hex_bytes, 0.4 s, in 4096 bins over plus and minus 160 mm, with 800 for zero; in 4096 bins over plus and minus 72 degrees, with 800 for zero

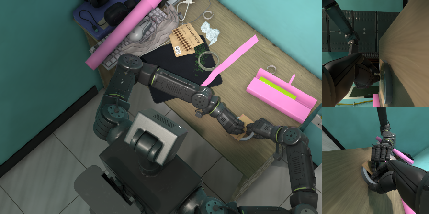R 291 1593 570, -22 96 16, -78 -27 56, 10, tips 13 27 105, 20 49 105, 6 49 105, -9 34 51, -18 34 47. L 249 1586 587, 77 64 1, -25 28 93, 0, tips 10 -33 104, 14 -49 107, 6 -37 58, -8 -35 52, -18 -33 47. Camera 2359, -3 92 40, 100 4 0

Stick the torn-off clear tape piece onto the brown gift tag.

800800800800800800FFF8008008008008008008008008008008008008008008007FB7FE808800800800E8B8077E37F87FF82E7E87F380281A80180881A7FA80781E
